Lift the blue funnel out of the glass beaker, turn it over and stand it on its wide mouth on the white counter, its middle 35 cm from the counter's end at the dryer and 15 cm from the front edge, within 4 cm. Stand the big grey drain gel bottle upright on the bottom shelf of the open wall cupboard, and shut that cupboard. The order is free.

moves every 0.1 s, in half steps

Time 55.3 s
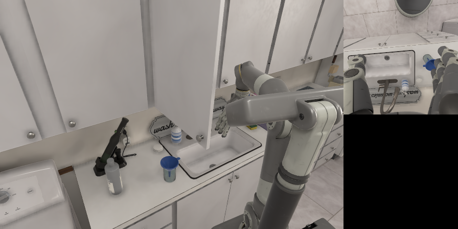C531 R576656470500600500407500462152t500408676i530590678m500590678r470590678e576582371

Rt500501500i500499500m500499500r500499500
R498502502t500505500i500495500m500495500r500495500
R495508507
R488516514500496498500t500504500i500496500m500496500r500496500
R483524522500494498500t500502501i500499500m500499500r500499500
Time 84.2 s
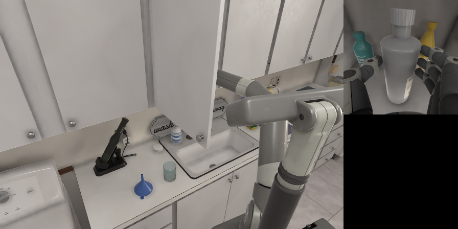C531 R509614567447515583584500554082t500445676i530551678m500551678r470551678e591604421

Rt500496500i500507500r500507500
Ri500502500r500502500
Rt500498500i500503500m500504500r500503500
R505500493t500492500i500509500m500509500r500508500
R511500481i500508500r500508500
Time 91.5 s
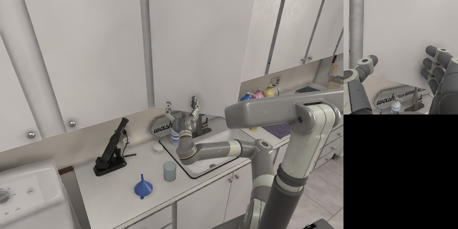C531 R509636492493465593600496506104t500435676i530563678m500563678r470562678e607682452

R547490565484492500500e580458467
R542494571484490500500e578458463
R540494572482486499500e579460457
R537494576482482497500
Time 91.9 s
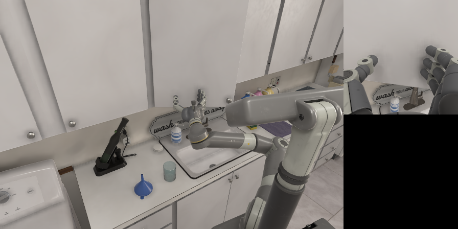C531 R518634508486477596599498514104t500435676i530563678m500563678r470562678e624673444

R537496578482480497500
R534498584482476497500
R528500587482474497500
R524502584484476496500e537476465
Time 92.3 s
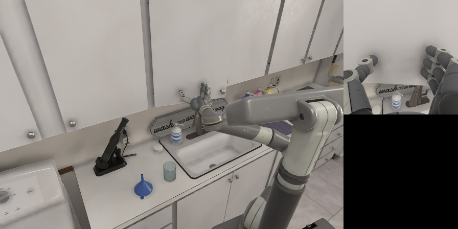C531 R525634526471490595596499530104t500435676i530563678m500563678r470562678e637665434

R515500577486478496500e522476477
R506502559490484497500e505482491
R500500542494490499500
R494502525
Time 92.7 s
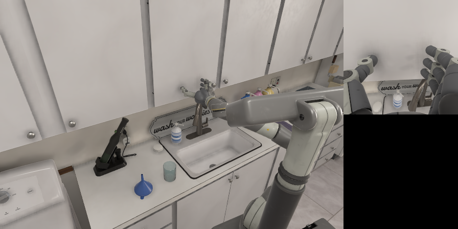C531 R527634539459498591591500541105t500435676i530563678m500563678r470563678e639661432

R496502514
hold
hold
R505502495
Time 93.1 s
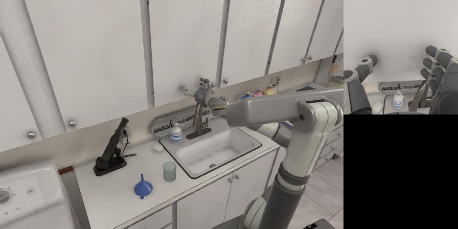C531 R527634541458498591591501542105t500435676i530563678m500563678r470563678e639661432

R513502480
R525500455
R536498434e545502456
R543498427e548502448
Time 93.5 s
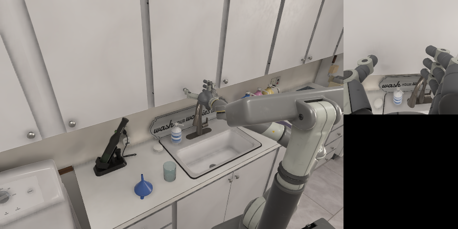C531 R532634532459498591591500541105t500435676i530563678m500563678r470563678e646661426

R540500431500500498500e546500446
R530502448
R517502468
R506502487
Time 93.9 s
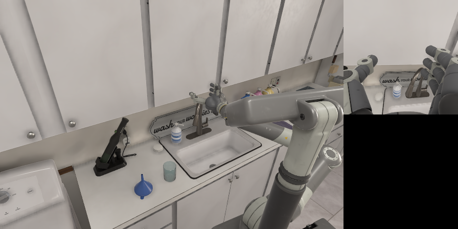C531 R539634520459498591591500541105t500435676i530563678m500563678r470563678e653661416

hold
R500500500
hold
hold
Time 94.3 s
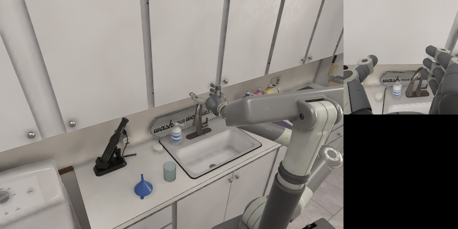C531 R539634520459498591591500541105t500435676i530563678m500563678r470563678e654661416

hold
hold
hold
hold
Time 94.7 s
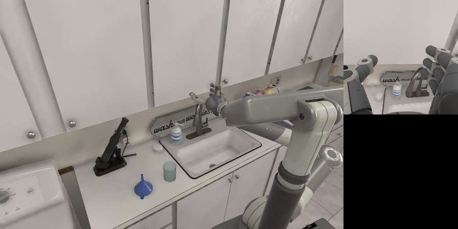C531 R539634520459498591591500541105t500435676i530563678m500563678r470563678e654661416

done
